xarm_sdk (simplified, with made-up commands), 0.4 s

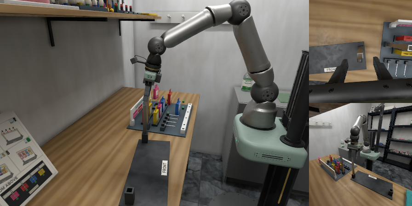R 561 177 255, 19 3 -98, 15 -99 0, 56. Base. Camera 306 994 573, 24 -89 -38, -96 -26 1
arm.set_servo_cartesian([561.2, 176.6, 255.1, -179.9, -11.3, 8.8])
arm.set_gripper_position(430)
base.move(0.0, 0.0, 0.0)

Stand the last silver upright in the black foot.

arm.set_servo_cartesian([561.7, 125.0, 305.1, -179.9, -11.5, 6.0])
base.move(0.0, 0.1, 0.0)
